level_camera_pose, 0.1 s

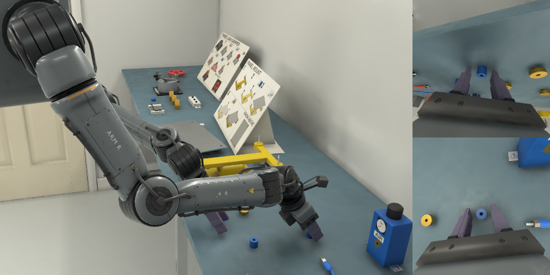R 296 686 962, 50 84 22, 40 0 -92, 44. L 58 686 986, 50 86 -6, 11 0 99, 44. Base. Camera 708, 1 40 92, 100 -2 0
R574672490550584522540500408044 L515671497550586494511500599044 B500500500

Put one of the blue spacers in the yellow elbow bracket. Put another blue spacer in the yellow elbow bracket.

R574672490550584522540500408004 L514671496550586494511500599004
